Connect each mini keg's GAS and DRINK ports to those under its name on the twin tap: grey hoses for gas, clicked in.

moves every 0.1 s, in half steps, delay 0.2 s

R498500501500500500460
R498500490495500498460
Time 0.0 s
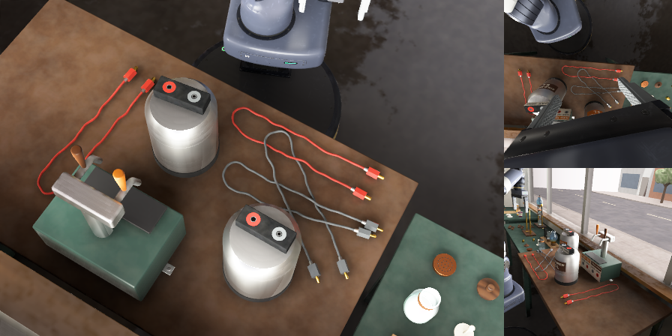C565 R547784469500600501599500485110e519752542

R499504472484502494460
R495508445477506493460
R489510417476512495460
R483514398483514497463
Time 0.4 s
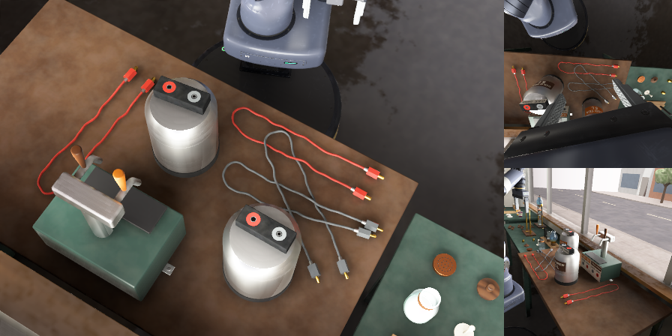C565 R547785464502600493599496484088e519752543

R480514395493512499500
R478514396497512503500
R477514399499512503500
R480512417498510501500
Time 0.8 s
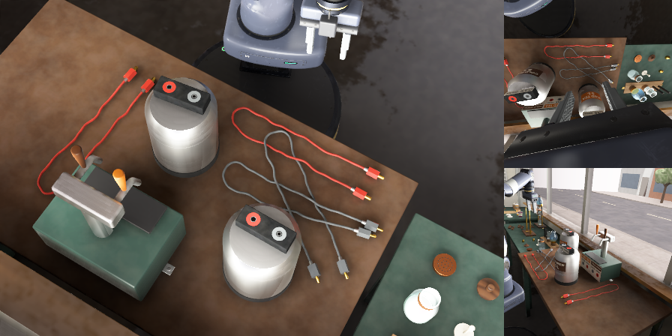C565 R544787443503599483597493475052e522752533

R485508441498506501500
R491504469
hold
R498498501
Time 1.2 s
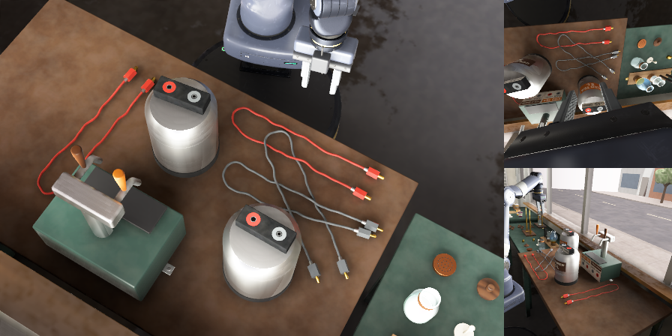C565 R540790426500599483595494469046e524756516

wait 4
R499498503
hold
R499498503
hold
hold
R502522486496504502500
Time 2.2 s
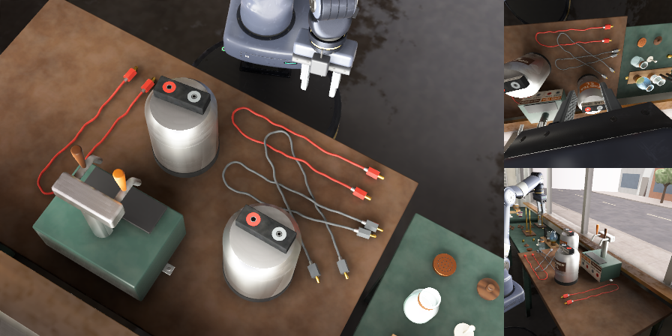C565 R540790426500598483595494469046e525756515

R509550465492510506500
R514578448488512508500
R518594437484514507500
R519600430481514506500
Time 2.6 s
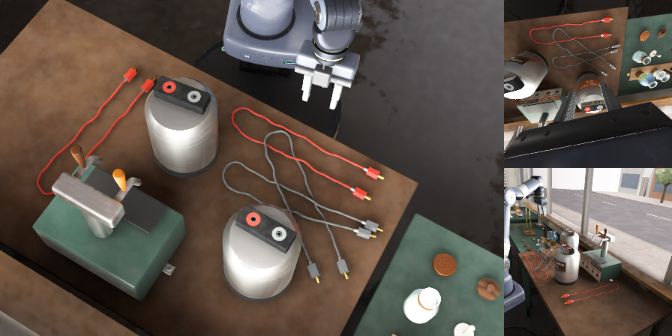C565 R542797421497598479594496465046e525756514

R521602429479512507500
R521602429477508508500
R521600429476506506500
R521604429476502504500
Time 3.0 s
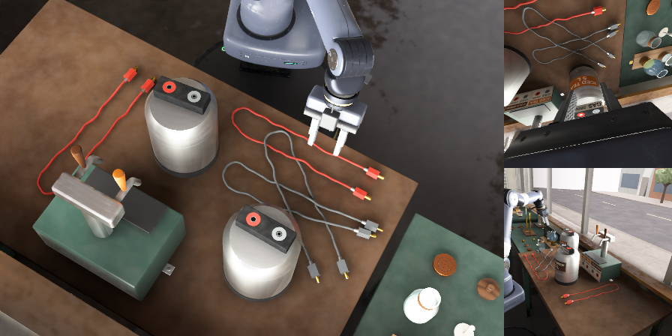C565 R546819405489594466590496457046e529759507

R521604429474498505500
R519602430474496505500
R519602430474492505500
R517602431475486507500
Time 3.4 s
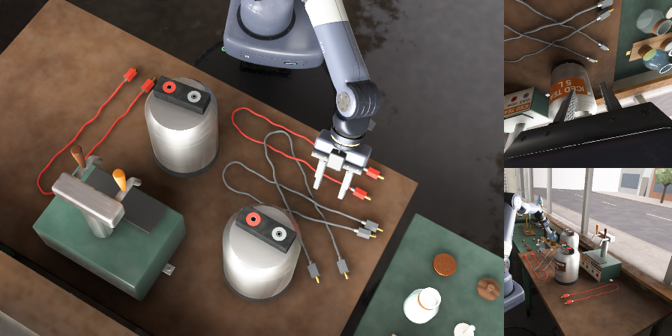C565 R551842389484585451590492457046e534765496

R513600431475482509500
R500600430478478514500
R489598431481474517500
R485572447486476517500
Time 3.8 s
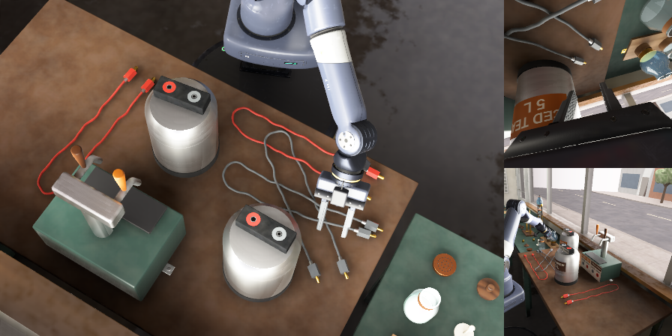C565 R554864374485574435594491468046e539776483

R486544469490484513500
R490516487
R494502496498498501500
hold
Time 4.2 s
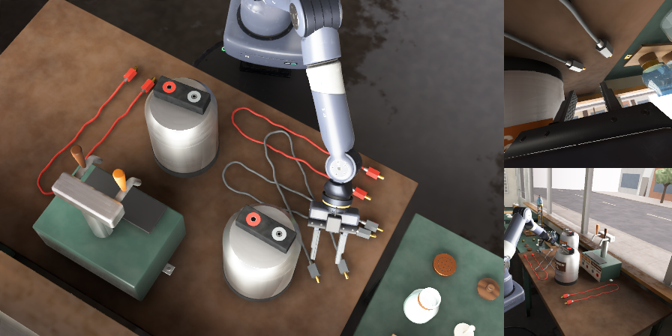C565 R552879364487567427598500483046e540788472

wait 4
R498496501
hold
hold
hold
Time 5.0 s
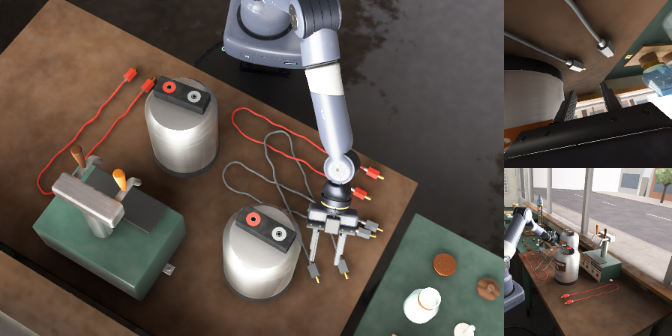C565 R551878363488567427599500483046e540789471

R488520499
R478544495501502502500
R477554493
R485548496500502500500
R491546500
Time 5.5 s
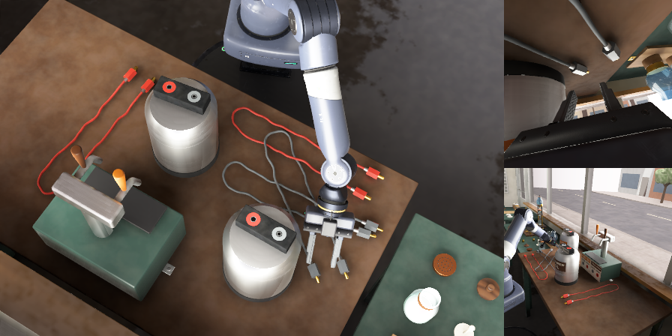C565 R549883363487567427598500483046e539792469

R496540502
R499530503
R499518503
R499508503
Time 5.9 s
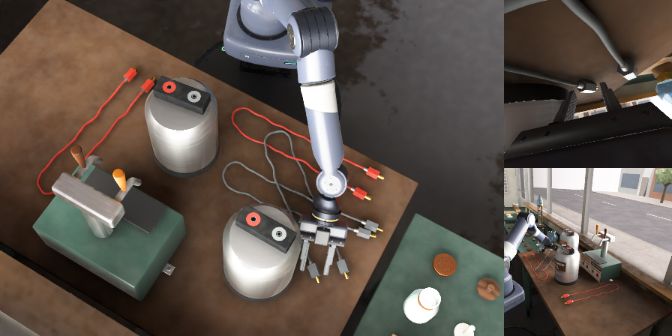C565 R547894362486567427598501482046e540798465

hold
R499506503500502500460
R499506503500502500460
R499506503503500501460
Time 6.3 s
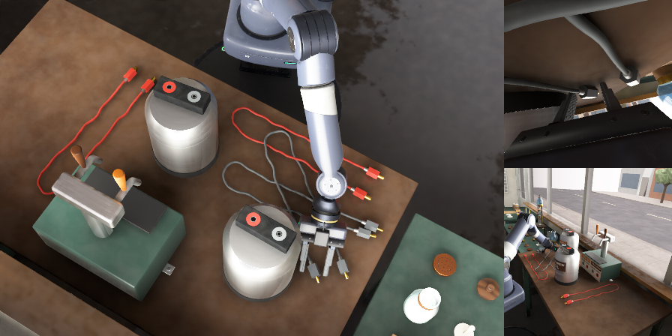C565 R547896362486566427598500482046e540799464

R497506503503500501463
hold
hold
hold
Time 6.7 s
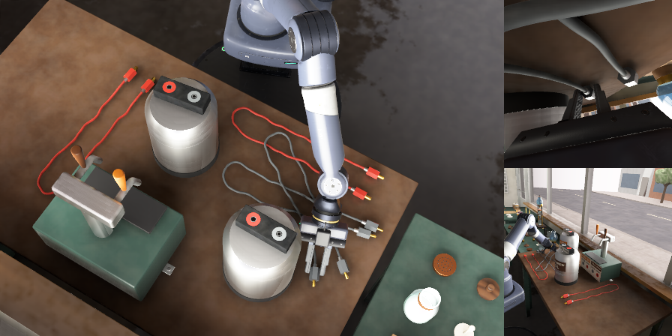C565 R548896361486566427598500481023e540800464

hold
R495490513
R499470527501500502500
R507442550501492508500
R505430575505484517500
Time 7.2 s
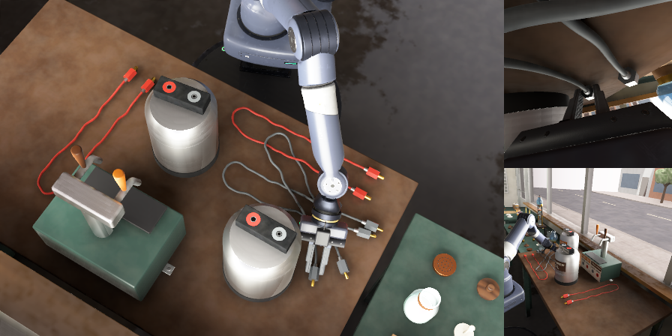C565 R547895362486567427598500481022e540799465

R491430592510480528500
R471444598511480535500
R452458603513484538500
R433474600517490538500
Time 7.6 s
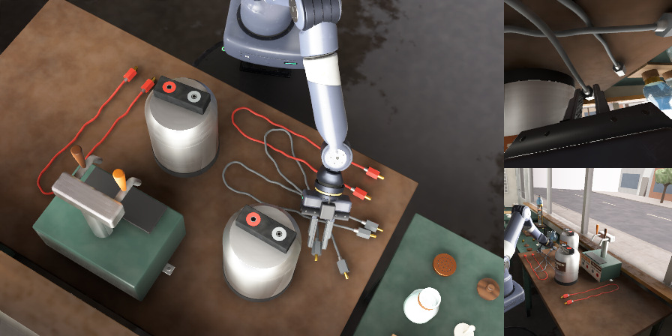C565 R548882377485568428599513491022e539783476

R415488588518500536500
R397496574514510531500
R384498554509518529500
R377498533505524526500
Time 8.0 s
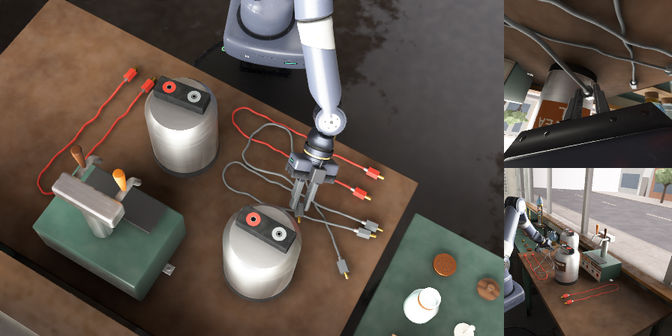C565 R534876398471569434592540502022e536771488

R370500514502526525500
R371500500499526522500
R370500494497526523500
R371502492495526522500
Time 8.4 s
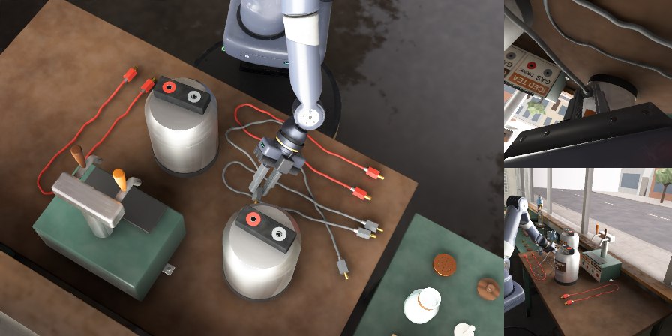C565 R509876405449565443582557491022e530770487

R374506493491524519500
R380508492492524517500
R410508494492520512500
R445506498494512507500
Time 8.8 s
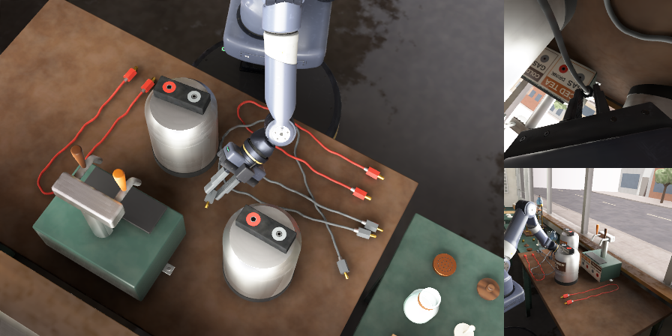C565 R482877404430553453569568475022e521776479

R474502501497506503500
hold
hold
hold
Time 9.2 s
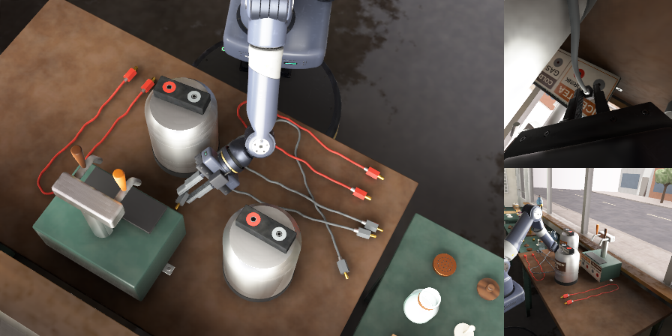C565 R468878403422547458561571466022e516781475

hold
hold
R501500502
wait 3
R498512501
R497526497
R493534494
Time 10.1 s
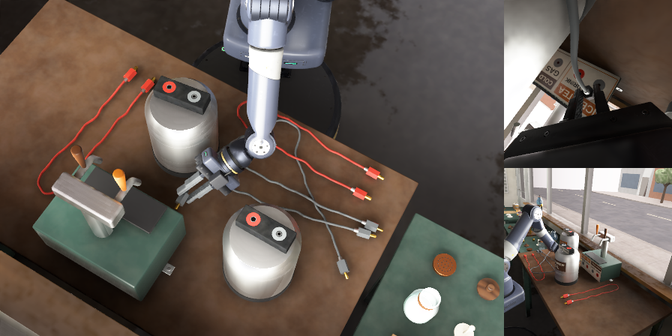C565 R468878403422547458561571465022e516781474

R492532492
R492522492499502498500
R493512490
R493504490
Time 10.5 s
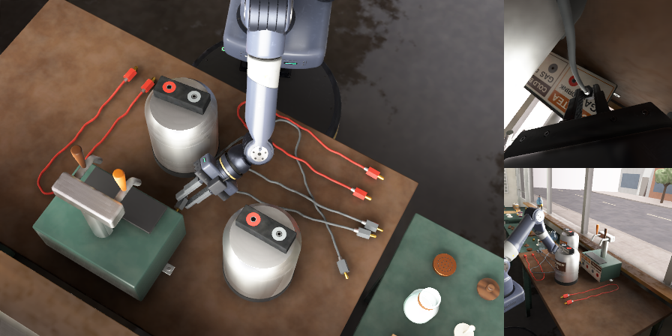C565 R467885401422547459561571465022e515786470

R491500491
R491498489
R491498484
hold
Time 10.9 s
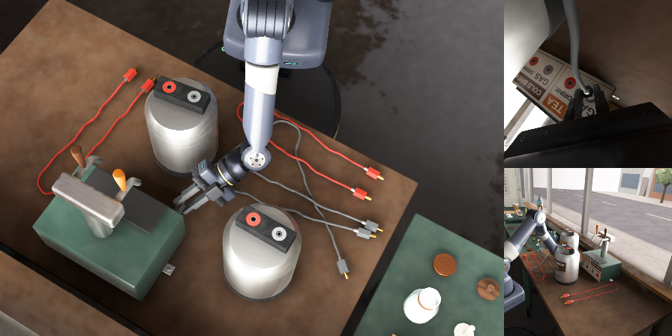C565 R465887399422547459561571465022e514789468

R494500492498498501500
hold
R496498495
R495498494
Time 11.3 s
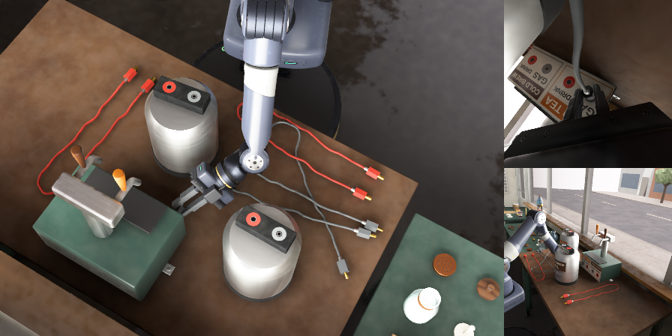C565 R465887398422547459561571464022e514789468

R489498485
R485498476498498501500
R482500469
R478498466496496502500
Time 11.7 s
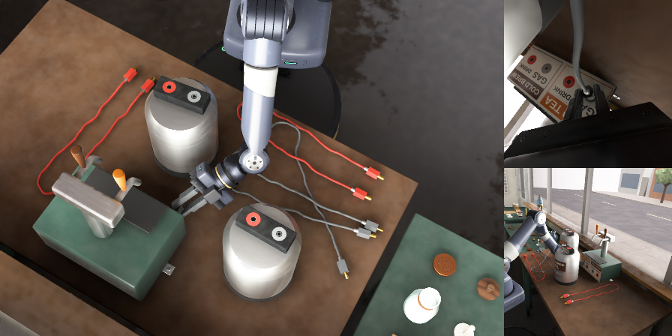C565 R464887397422547460561571464022e514790468

R481498471
hold
hold
R483498471498496501500
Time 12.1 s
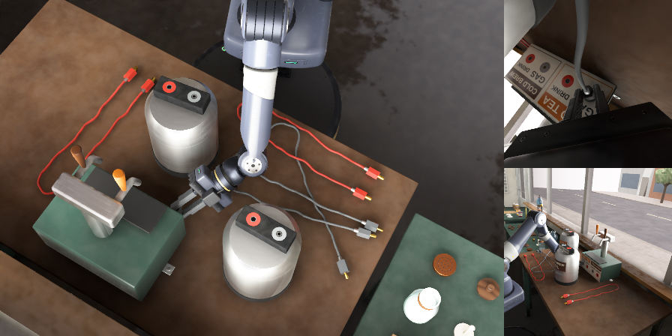C565 R464887396422548460561571464022e513791467

R479498468
R480498470493494503500
R481498471491490504500
hold
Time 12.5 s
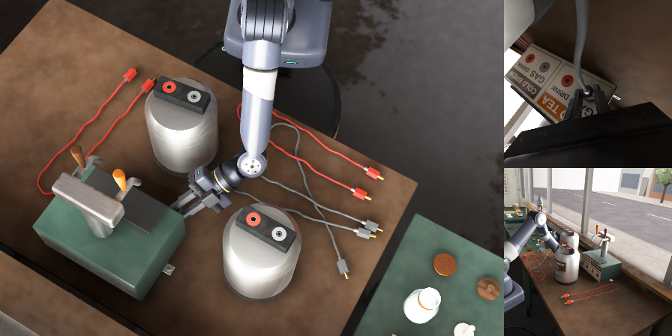C565 R464887395421548461561571465022e513791467

R482498473496496502500
hold
hold
R491498489498498501500
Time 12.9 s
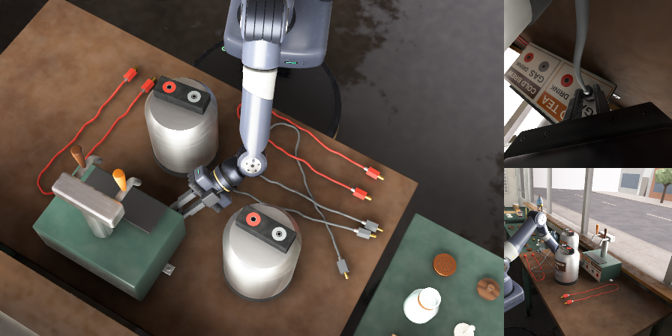C565 R464887395422547459561571464022e513791467

R499498503500498500500
R501498506
R499498507500500500500
hold
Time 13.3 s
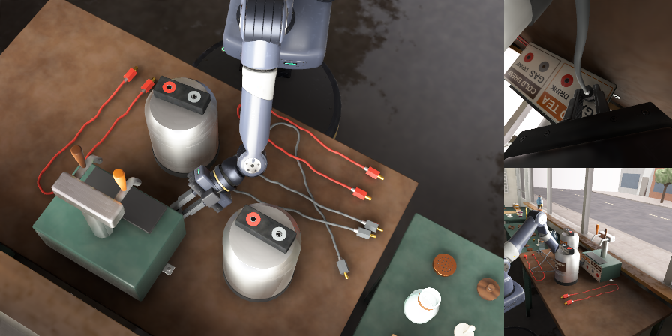C565 R463887395422547459561571465022e513790467

hold
R500498504500500500518
R501498506
hold
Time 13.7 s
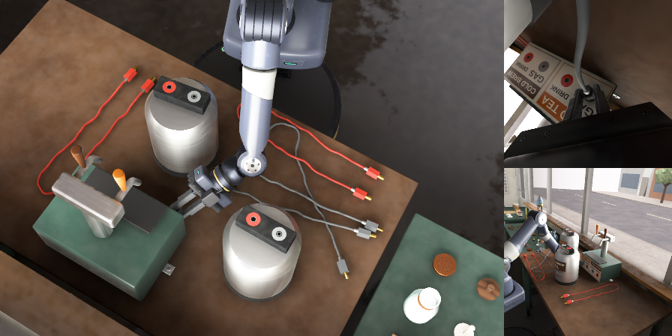C565 R463887395422547459561571465023e513790467

hold
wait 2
R516490511500500500506
R536478521
R561460534
